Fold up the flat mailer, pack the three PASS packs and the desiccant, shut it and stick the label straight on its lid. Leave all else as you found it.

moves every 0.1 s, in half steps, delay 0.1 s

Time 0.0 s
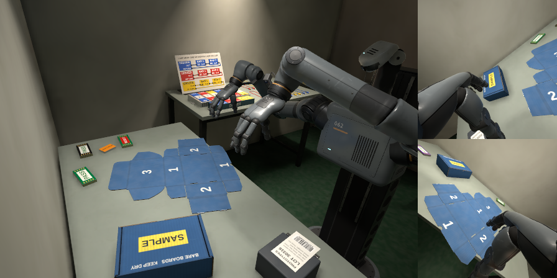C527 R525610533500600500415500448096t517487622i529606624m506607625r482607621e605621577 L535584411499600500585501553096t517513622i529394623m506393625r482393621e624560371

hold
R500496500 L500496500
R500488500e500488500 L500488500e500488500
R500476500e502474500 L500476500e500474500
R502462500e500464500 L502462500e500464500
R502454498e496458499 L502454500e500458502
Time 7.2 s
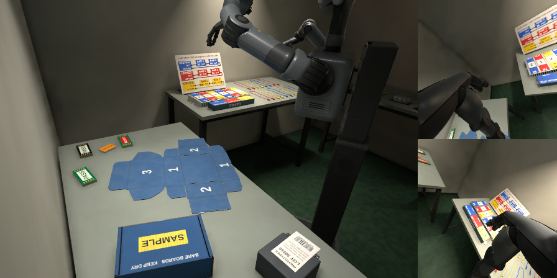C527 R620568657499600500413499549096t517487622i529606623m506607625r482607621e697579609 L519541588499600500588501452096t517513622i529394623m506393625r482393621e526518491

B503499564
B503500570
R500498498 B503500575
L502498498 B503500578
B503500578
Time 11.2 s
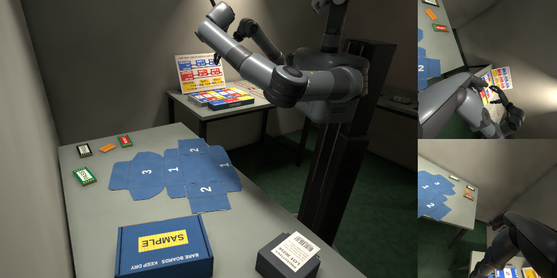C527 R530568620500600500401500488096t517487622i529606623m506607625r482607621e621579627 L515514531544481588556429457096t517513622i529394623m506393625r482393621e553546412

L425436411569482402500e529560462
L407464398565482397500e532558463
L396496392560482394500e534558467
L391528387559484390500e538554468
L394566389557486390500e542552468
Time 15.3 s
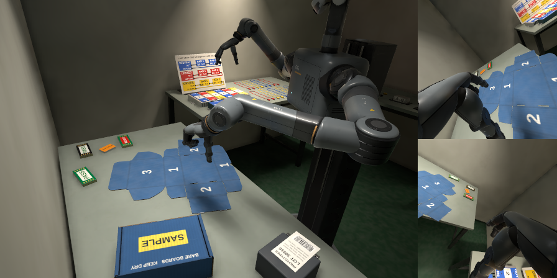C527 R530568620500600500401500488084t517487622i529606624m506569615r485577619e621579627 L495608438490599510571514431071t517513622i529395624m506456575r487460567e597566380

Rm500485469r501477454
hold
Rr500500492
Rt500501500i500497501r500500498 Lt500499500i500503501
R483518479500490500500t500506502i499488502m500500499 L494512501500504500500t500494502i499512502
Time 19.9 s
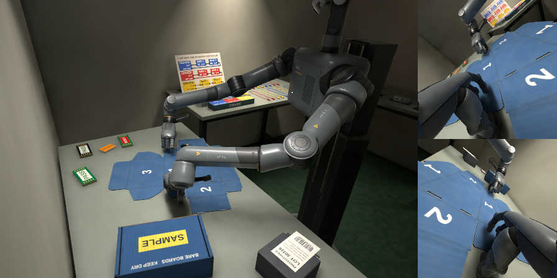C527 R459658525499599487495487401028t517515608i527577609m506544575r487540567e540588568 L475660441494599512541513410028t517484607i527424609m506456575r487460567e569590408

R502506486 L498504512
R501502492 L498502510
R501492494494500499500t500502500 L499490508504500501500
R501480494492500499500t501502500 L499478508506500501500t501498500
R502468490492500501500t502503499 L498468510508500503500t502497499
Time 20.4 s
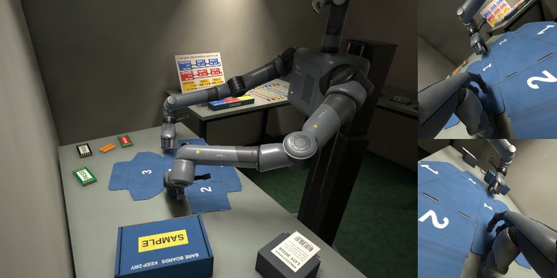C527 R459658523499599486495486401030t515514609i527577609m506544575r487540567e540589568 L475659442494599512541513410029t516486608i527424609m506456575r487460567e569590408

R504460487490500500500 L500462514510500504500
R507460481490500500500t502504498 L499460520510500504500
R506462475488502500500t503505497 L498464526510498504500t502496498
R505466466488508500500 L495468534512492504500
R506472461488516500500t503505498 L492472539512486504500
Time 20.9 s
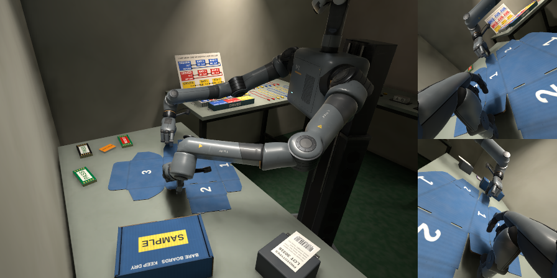C527 R459648521498598479495479402030t515514608i527577609m506544575r487540567e542591574 L474649445491598518541520411029t517485608i527424609m506456575r487460567e571588405

R508480453488524500500e528526529 L489482545510476504500t502497499
R506492450490530498500t503502499e532530528 L486494546510468504500
R506502450490534498500t503500500 L486504546508466503500e520510489
R506512450490538500500t502498501 L486514546508464503500t501501501e515512494
R505520456492538501500t502496502 L487524542507462505500t500503502e517524505
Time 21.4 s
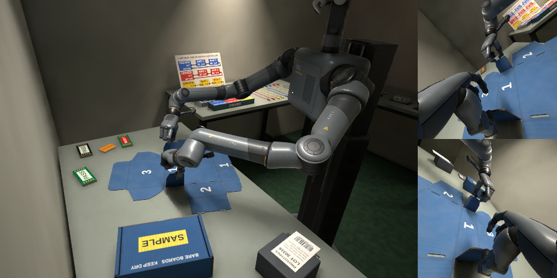C527 R460640509491596473474471408022t518521605i527577609m506544575r487540567e549597580 L471641455482596521559528424023t518480606i527424609m506456575r487460567e575589401

R504524462492536501500t501494502 L490530537505464505500t499505502
R502516466493532503500t500496502 L490520535505468505500t499504501
R505518472495532503500 L495520530503470505500
R503520480498530502500t499498501 L496524522501470504500t499502501
R503524484500526502500 L495526515500472502500
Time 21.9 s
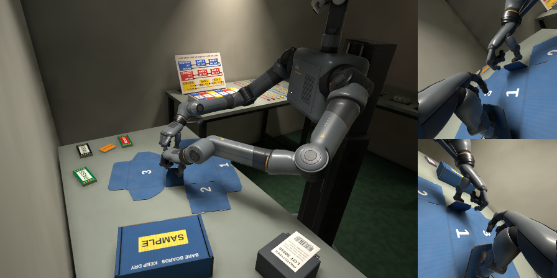C527 R460646500481594473447467422028t519515608i527577609m506544575r487540567e557605579 L468647465473594518578533447028t518484608i527424609m506456575r487460567e580599407

R500522486500516502500 L496526512500482500500
R502514490t499500500 L499514508500494500500
R503472509505492497500 L506474491497508495500
R507432532509482493500t499501499 L515432472495518491500t500499500
R511420555511476492500 L530420454493524491500
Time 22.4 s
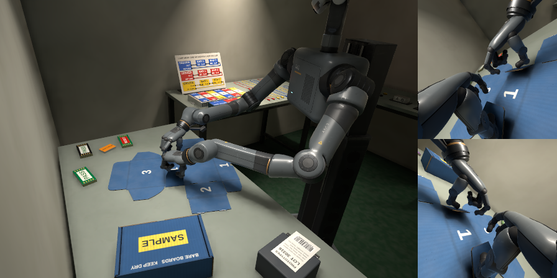C527 R461648498479595476439468428029t518515608i527577609m506544575r487540567e560609576 L467649466472595514584532455029t517485608i527424609m506456575r487460567e582606412

R519438570510474491500 L544436444493526491500t500499499
R525462585507474495500t500501500 L554460432493526491500
R531486594507476495500 L561484423495524493500
R535498597507476495500 L564498419497524493500
R533500597505476497500 L564500419497524493500
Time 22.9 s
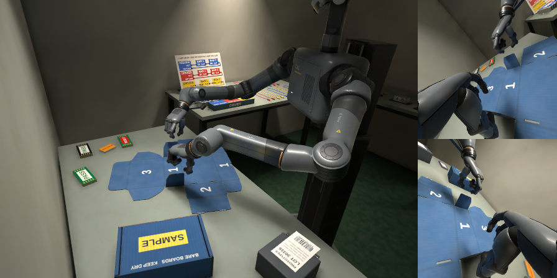C527 R466634518488597480455477414028t517516608i527577609m506544575r487540567e558599593 L480636450482597513574523436028t517484608i527424609m506456575r487460567e587588393

R532502599505474497500 L566500418497524495500
R533506597507476497500 L565504424497524495500
R532522586507478497500 L560522433497522495500
R530542574505478497500 L552542444497520495500
R526560553505482497500 L541562458497518495500
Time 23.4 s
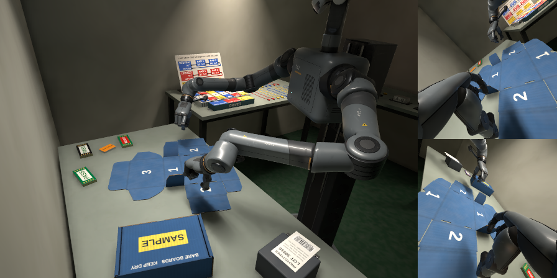C527 R475637543494598483474482405028t517516608i527577609m506544575r487540567e564594605 L497638430488598513559517421028t517484607i527424609m506456575r487460567e599579383

R520572538505486497500 L533572471497516495500
R518574527504488499500 L528574480496512497500
R517568523504490501500 L523568483496510497500
R512552514502494500500 L515552492
R505538505 L507538497
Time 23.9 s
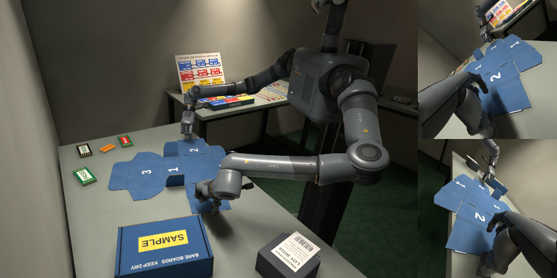C527 R480654553497599486487486402028t517516608i527577609m506544575r487540567e567597604 L506656422493599512548514414028t517484607i527424609m506456575r487460567e602585385

R500518500 L502520500
R500508498 L500510500
hold
Rt500499501
L500508502t500501501
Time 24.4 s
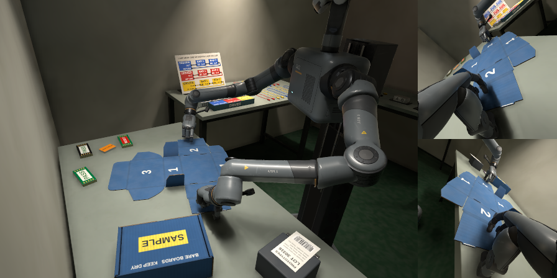C527 R481659554497599487488486402027t517517607i527577609m506544575r487540567e567598603 L507660422493599511548513413027t517484607i527424609m506456575r487460567e602586386

R499508492 L499508508
R500506486 L499506516500502498500
R501506480500500500500 L498506524e494498501
R502506478 L496506524
R503504484t501500501 L497504516
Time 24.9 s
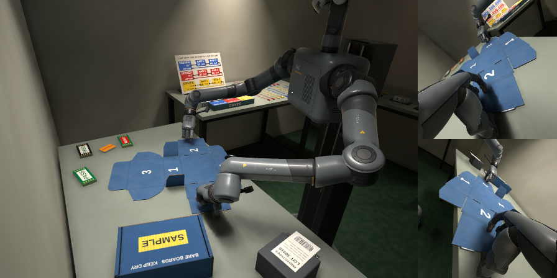C527 R481659552497599488488488401028t517516608i527577609m506544575r487540567e566598603 L507660425495599510547511413028t517485608i527424609m506456575r487460567e601586386

R502502490 L498500510
R502490490494496499500 L498490510506502501500t501498500
R502478490492494499500 L500476510508504503500
R502466488492494501500 L500464512508506503500t502497499
R507460485492494501500t502504498 L499458516508508503500t502496498
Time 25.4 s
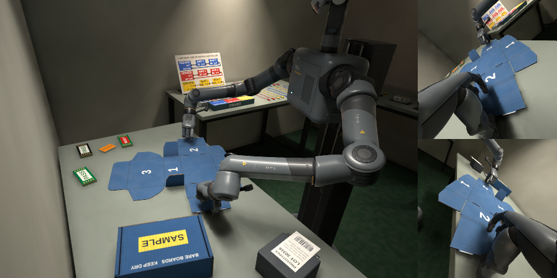C527 R481656551498599485491485401031t516513610i527577609m506544575r487540567e566598603 L507657426494599512545514412030t516487609i527424609m506456575r487460567e601585386

R508458479492492501500t502504497 L498458522508508503500t502495498
R507460473490490498500t503505497 L497460530510508504500t502495497
R508462465488490498500t503505497 L496462536512510504500t503494497
R509466457488490498500t502505497 L495464544512510504500
R512474449490488498500t502505498 L495472554510512502500
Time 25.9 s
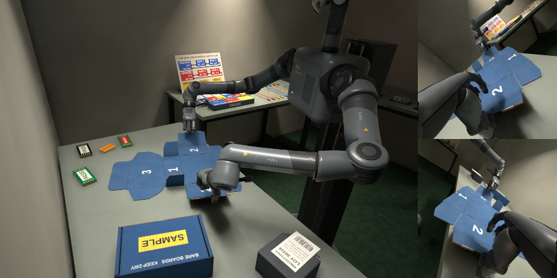C527 R483644546499598478499478402028t517516608i527577609m506544575r487540567e565596604 L507645430491598519537521409027t517484607i527424609m506456575r487460567e601583385

R513484443490488498500 L495484558510512500500
R514494441490488498500t501500500 L492494560510512500500
R514502441492488499500 L494502560508512501500t501501501e475514514
R513514445494488499500t500497501 L495514556506512501500t501503502
R512524451492488497500t500496502 L496524550506512501500t501504502
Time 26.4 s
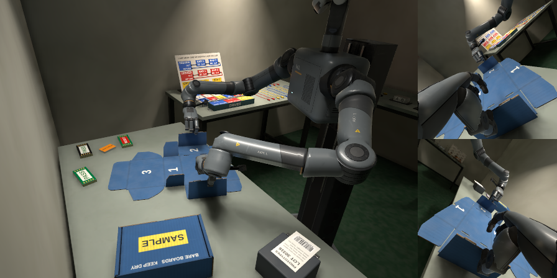C527 R486639532502596472511472405023t518521605i527577609m506544575r487540567e562597600 L504641445492596526526527407022t518479605i527424609m506456575r487460567e595585387

R510530461492492497500t500494502 L496528540508508501500t501505502
R507524467494496499500t500496501 L495524534508504501500t500503501
R506526475 L498526526
R504526478498500502500 L496526522502500500500t499502501
R503528482t499499500 L497528518
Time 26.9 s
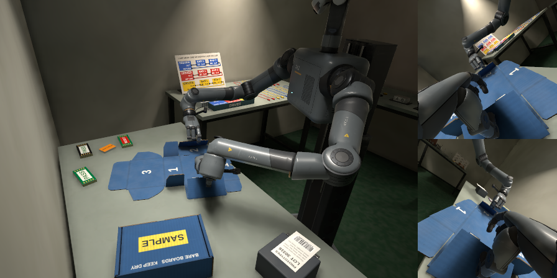C527 R489647523505595468515468407029t518515608i527577609m506544575r487540567e561601594 L503648455494595532521532408028t518484608i527424609m506456575r487460567e591591393

R502524488 L496524512
R499494508 L501494492t499500500
R493460527502502500500t499500500e500480526 L505460470498498500500
R491446541506506501500 L507448457492494499500
R493448543510510502500 L507450457488490498500
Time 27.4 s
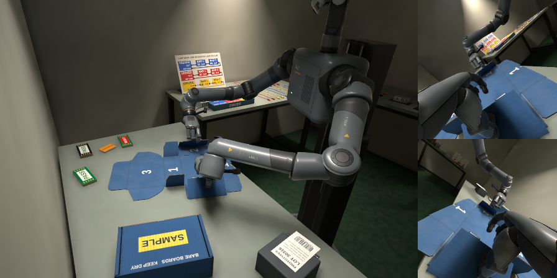C527 R488644525504595469514469406029t517515608i527577609m506544575r487540567e561601594 L503646452494595530522531407029t517485608i527424609m506456575r487460567e591591392

R492448535516512501500t500501500 L504446464487488496500t499499500
R492448525518512501500 L502446476485488495500e508450473
R496466512512508500500 L500464488488492496500t500499500
hold
hold
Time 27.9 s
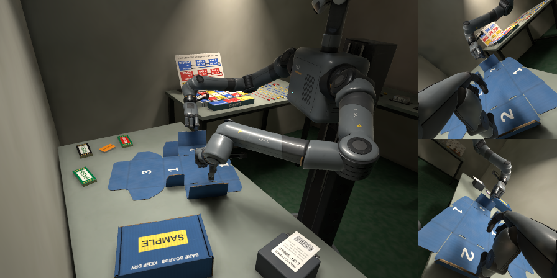C527 R487633532501598480506480402028t517516608i527577609m506544575r487540567e562594602 L505634445495598519531519407028t517484608i527424609m506456575r487460567e595580385

hold
hold
hold
Lt500502503i500497505m500500504r500500501
Lt500509511i501487513m500498520r500501513
Lt500519514i502477514m500477540r500492537
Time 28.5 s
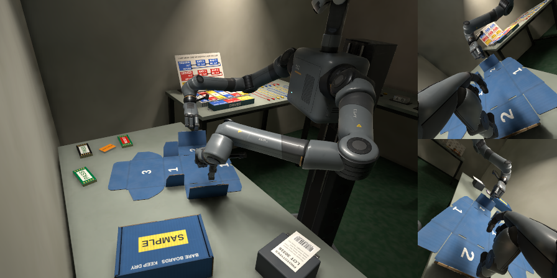C527 R486633532501598480506480402028t517516608i527577609m506544575r487540567e562594602 L504634445495598519531519407028t517484609i527422611m506456576r487460567e595580385

Lt500525509i502477507m500445542r497456551
Lt500518503m500447526r495439539
Li501494499m500462507r496450515
Lt500503500i500498500m500483500r498475500
Lt500502500r499487497
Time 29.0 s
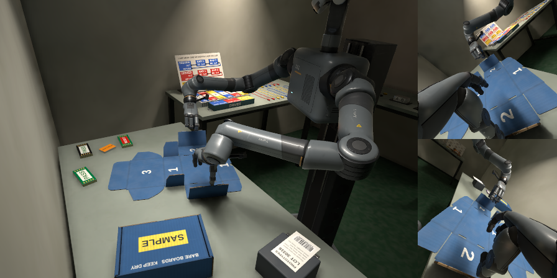C527 R486633532501598480506480402028t517516608i527577609m506544575r487540567e562594602 L504634445495598519531519407096t517511622i529395623m506401625r483406624e595580385

hold
hold
R519496495502518500500 L487494530492498499500t500498501i500503501m500503500r500503500
R540494488502536500500 L474488561485498495500t500492502i499508502m500508500r501509500
R551494486500542500500 L472484574483498495500t500488502i499511501m500512500r501513500
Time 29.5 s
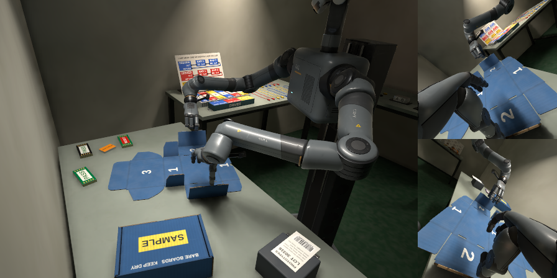C527 R488633531500598481500481402028t517516608i527577609m506544575r487540567e564595604 L503634447495599517532517407096t516513622i529395624m506394625r482394621e593580386

R551494486500542500500 L472484574483498495500t500487501i499512500m500512500r501512500
R550494482502540500500 L470490572483498495500i499510499m500512500r501512500
R550494480502540498500 L470496572487498496500i499511500m500512500r501512500
R550498480500542498500 L474506573490498496500i499510500m500511500r501506500
R548502479500542498500 L480516570t500497498i500505500m500505500r500505500
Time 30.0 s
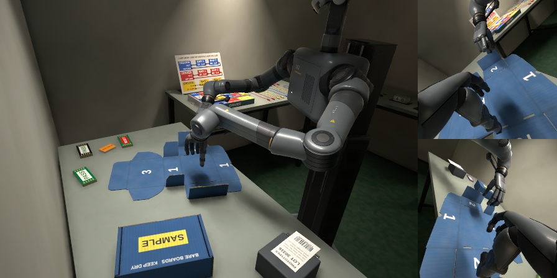C527 R501632528493598484463483409028t517516608i527577609m506544575r487540567e581596613 L495631466500600501534501406067t517496625i527413625m506413625r484414621e576581396

R546506477500542498500 L482524570t500492499i500503500m500503500r500503500
R543510475502542498500 L482528570500500502500t500498500i500503500m500502500r500503500
R539516472502542498500 L483528568t501485500i499511499m500506499
R539522472502542498500 L483530568t500496500i500501500m500501500
R539524472502542498500 L485532566t500489499i500503500m500502500
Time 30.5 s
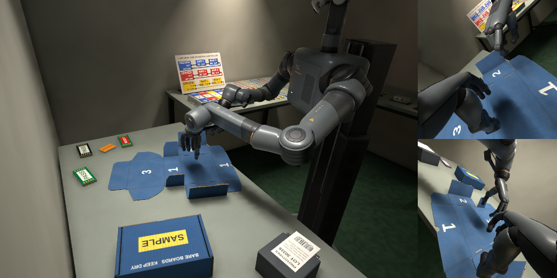C527 R513634522489599489430484430028t517516608i527577609m506544575r487540567e596607608 L489637485501600499535498406051t517489624i526423625m506421625r484419621e565585409

R537524472502542498500 L486534563t500502499i500495500m500497500
R537524470502542498500 L488546547t500503500m500498500e483512544
R535528471502540498500 L492556527e491514533
R529542472502536498500 L496554512
R520558477502530498500 L499546504
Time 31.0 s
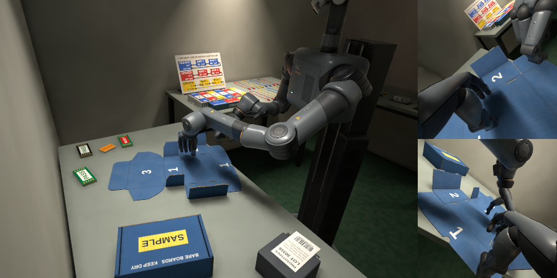C527 R524642514488599495408487462028t517516608i527577609m506544575r487540567e610620591 L485649499501600499535498406049t517486623i527421624m506420624r484420621e560589422

R505564485502518500500 L500534500
R493564493 L502528500
R490554498 L500528500
R494536501 L500536498t500499500
R494520501 L501538494i500498501m500498501
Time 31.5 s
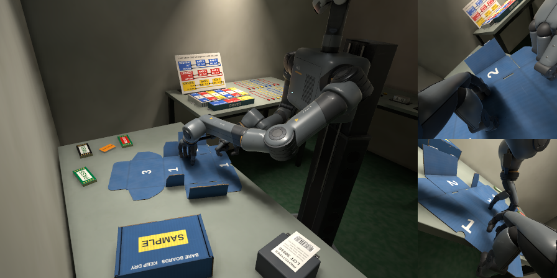C527 R526657510487599498404487476028t517516608i527577609m506544575r487540567e616622583 L485656500500600499535499406050t517488623i526422624m506422624r484420621e560592425

Lt500497500i500497501m500497501
Lt500496500
Lt500496501i500496501m500496501
L503538494t500495501i500496501
Li500495501m500496501
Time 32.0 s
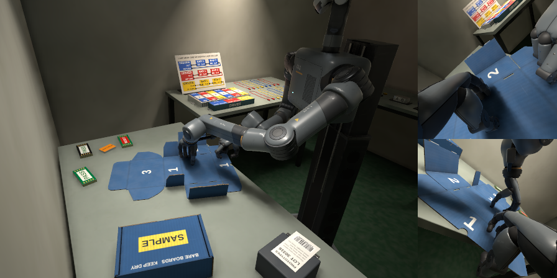C527 R526659510487599498404487476028t517516608i527577609m506544575r487540567e616623583 L485656500500600500535500406050t517488623i526422624m506421624r484420621e560592425

hold
R490504500 Lt500495500m500496501
Lt500495500i501494501
R492504501 Lt500494500
hold
